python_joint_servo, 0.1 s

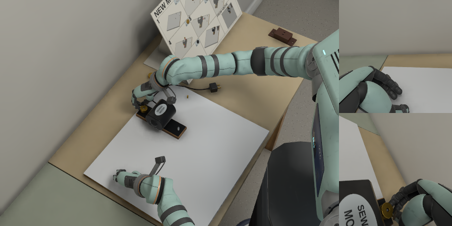R joints 31 41 -17 90 53 -77 43, 575 -313 46, 0 -1 -100, 100 4 0, 0, tips 6 42 98, 20 53 105, 6 45 101. L joints 58 20 -63 72 32 -42 105, 586 -68 32, 6 -62 -78, -100 -8 -2, 19, tips 12 -23 104, 17 -55 105, 4 -55 104. Torso joints 224. Base. Camera 393 618 1336, 6 -58 -82, -99 -10 0
right.servo_j([0.549, 0.715, -0.297, 1.570, 0.932, -1.338, 0.758])
right.gripper.move(0.000)
right.move_thumb(0.006, 0.042, 0.098)
right.move_index(0.020, 0.053, 0.105)
right.move_middle(0.006, 0.045, 0.101)
left.servo_j([1.013, 0.353, -1.094, 1.249, 0.551, -0.727, 1.837])
left.gripper.move(0.019)
left.move_thumb(0.012, -0.023, 0.104)
left.move_index(0.017, -0.055, 0.105)
left.move_middle(0.004, -0.055, 0.104)
torso.move(0.224)
base.move(0.000, 0.000, 0.000)

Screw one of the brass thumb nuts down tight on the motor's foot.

right.servo_j([0.552, 0.710, -0.303, 1.579, 0.936, -1.349, 0.767])
right.move_thumb(0.016, 0.062, 0.086)
right.move_index(0.016, 0.032, 0.097)
right.move_middle(0.004, 0.033, 0.096)
left.servo_j([1.012, 0.342, -1.107, 1.210, 0.562, -0.701, 1.822])
left.gripper.move(0.029)
left.move_middle(-0.001, -0.073, 0.110)
torso.move(0.223)
